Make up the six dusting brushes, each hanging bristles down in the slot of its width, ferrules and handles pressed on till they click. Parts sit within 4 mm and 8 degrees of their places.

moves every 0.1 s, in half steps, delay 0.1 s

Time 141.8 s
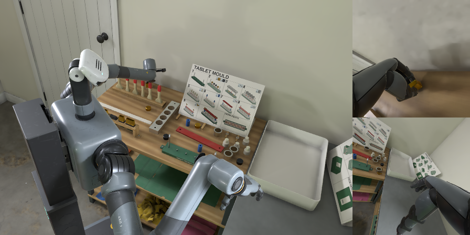C541 R565703399500600500582500557096t517487622i529606623m506607625r482607621e490714347 L475779665502600500524499403012t517469624i525440625m506440625r487460567e417708578

L500496500t500494498i500504498m500503498
L500478497t502479492i499510496m500509495r500500498
L500454494503502500500t504466484i499516492m500515491r500500497
L502426477503508500500t505463482i498519492m500517491
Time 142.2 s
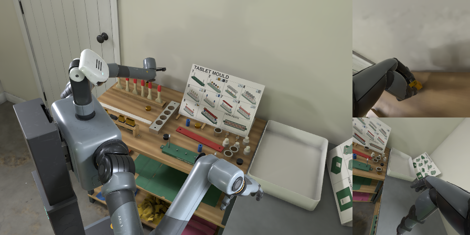C541 R565703399500600500582500557096t517487622i529606623m506607625r482607621e490714347 L475778665502600500524499403009t517467624i525442625m506442625r487460566e416707579

L505408459504514498500i498520491m500518490r500500497
L507398442506522497500r500500497e425430502
L508400429506526497500r500500497e422430494
L511402423507528498500r500500497e430436487
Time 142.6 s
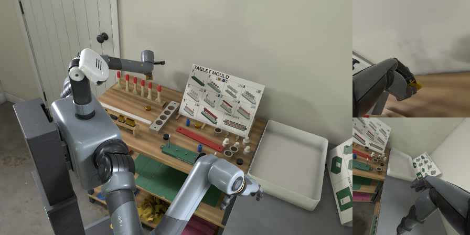C541 R565702399500600500582500557096t517487622i529606623m506607625r482607621e490714347 L476756655503600504512504401007t516466623i525442625m506442624r487460562e403696580

L512404422507528498500
L512402427506528497500r500499497
L508412432504526498500
L506432446504520498500
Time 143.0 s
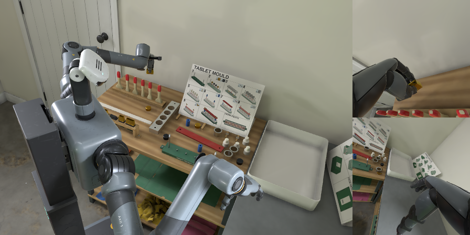C541 R565703399500600500582500557096t517487622i529606623m506607625r482607621e490714347 L478736639506599510492510401007t516466623i525442625m506442624r487459558e389683577

L506452464503514500500t506465482r500499499
L503476481500508500500
L503492494
hold
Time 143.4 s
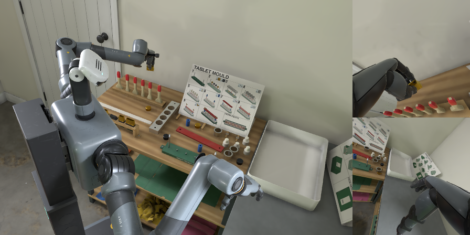C541 R565703399500600500582500557096t517487622i529606623m506607625r482607621e490714347 L479727632508599512483513402007t516465623i525442625m506442624r487458557e384677574

hold
hold
R500494500 L500494500
R500484500e500484500 L500484500e500482500
R500474500e497472500 L500472500e499468499
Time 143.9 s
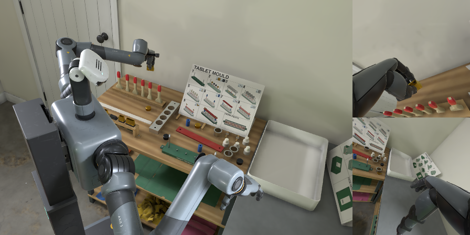C541 R565702399500600500582500557096t517487622i529606623m506607625r482607621e490714347 L479727632508599511483512402007t516465623i525442625m506442624r487458557e384677574

R499464499e497462500 L500462500e500458500
R499456499e500456500 L499456499e499456499
R500446500e506450500 L500446500e499454499
R500448500e506454500 L500450500e499458499
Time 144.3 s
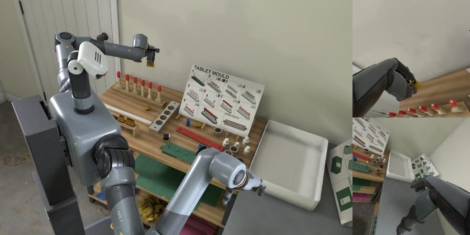C541 R565695399500600500582500557096t517487622i529606623m506607625r482607621e490706347 L479719632508599511483512402007t516465623i525442625m506442624r487458557e384669574

R500454500e504458501 L499454501e499460499
R500462500e500462500 L499462501e500462500
R500464500e497462500 L500464500e500462500
R500462500e499462501 L501462499e500460500
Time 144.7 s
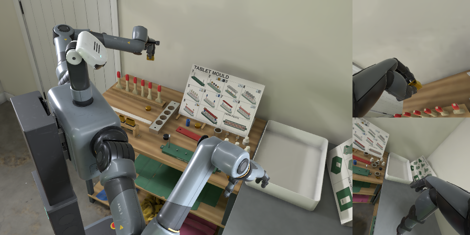C541 R565684399500600500582500557096t517487622i529606623m506607625r482607621e491697347 L479709632508599511483512402007t516465623i525442625m506442624r487458557e383660574

R500458500e500458500 L500458500e500456500
R500456500e500456500 L500454500e499456499
R499456499e500456500 L499456499e499458499
R499458499e500460500 L499460499e500458500
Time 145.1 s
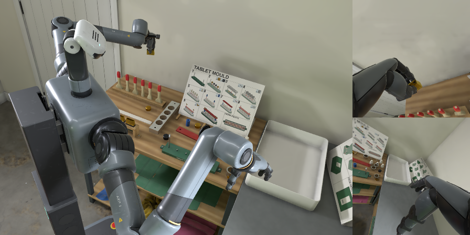C541 R565676399500600500582500557096t517487622i529606623m506607625r482607621e491688347 L479700632508599511483512402007t516465623i525442625m506442624r487458557e384651574

R500460500e500460500 L500460500e500460500
R500460500e500460500 L501458501e500460500
R501462499e500460500 L500462500e500460500
R500464500e500462500 L500462500e500462500
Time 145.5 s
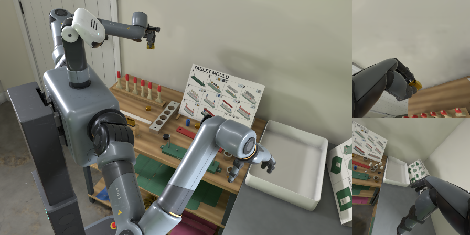C541 R565667399500600500582500557096t517487622i529606623m506607625r482607621e491679347 L479691632508599511483512402007t516465623i525442625m506442624r487458557e384642574

R500464500e500464500 L500464500t507465483r500499499e500464500
R500462500e500462500 L500462500e500464500
R500462500e500462500 L500462500e500462500
R500462500e500462500 L500462500e500462500
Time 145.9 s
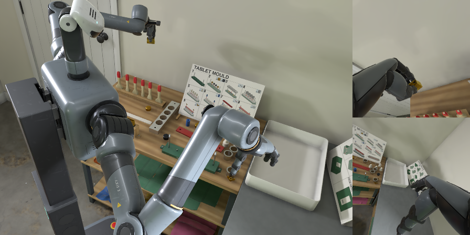C541 R565659399500600500582500557096t517487622i529606623m506607625r482607621e491671347 L479683632508599511483512402007t517466623i525442625m506442624r486457556e384634574

R500466500e497464500 L500466500e500462500
R500472500e494468500 L499474499e499462501
R499484499e494478500 L499484499e500474500
L500494500
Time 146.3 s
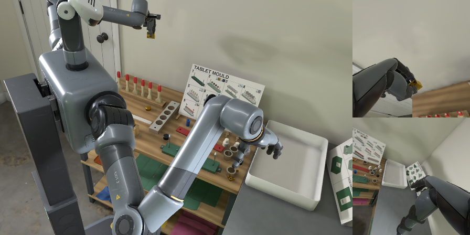C541 R565652399500600500582500557096t517487622i529606623m506607625r482607621e491663347 L479677632508599511483512402007t517466623i525442625m506442624r486457556e384626574

R500498500
hold
hold
hold
